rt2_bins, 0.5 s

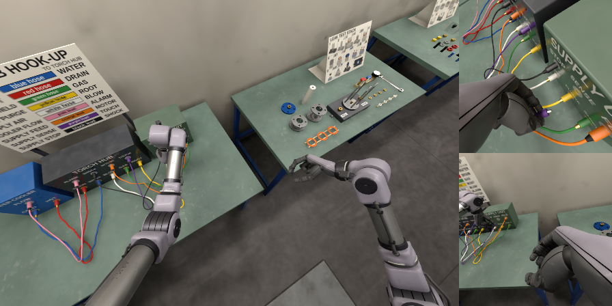R 421 -242 279, -29 63 -72, 95 27 -15, 23, tips 15 28 125, 22 66 125, 5 66 125, -11 40 66, -27 38 59. L 591 272 130, 37 -36 -86, 43 -75 50, 7, tips 15 -34 125, 21 -56 126, 5 -57 125, -12 -43 56, -28 -40 51. Base. Head 0 64. Camera 222 0 874, 44 0 -90, 0 -100 0

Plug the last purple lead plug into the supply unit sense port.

0 128 128 128 128 128 128 194 128 128 128 128 128 128 128 128 128 128 128 128 128 128 128 147 141 129 112 142 142 255 128 128 128 128 128 128 128 128 128 128 128 128 128 128 128 128 128 128 128 128
